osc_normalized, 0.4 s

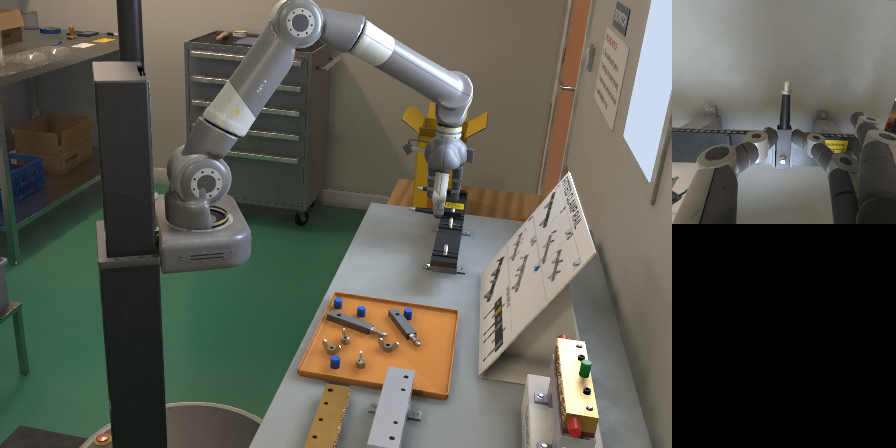R 637 -34 98, 0 1 -100, 51 86 1, 16, tips 0 -20 175, 30 96 176, 0 19 178, -30 95 176. Base. Camera -148 -1534 730, 30 87 -38, 95 -31 5

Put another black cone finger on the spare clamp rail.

[0.000, 0.000, 0.000, 0.000, 0.000, 0.000, 0.69, 0.000, -0.030, 0.005, 0.000, 0.000, 0.000, 0.000, 0.030, -0.001, 0.000, 0.000, 0.000, 0.000, 0.000, 0.000]
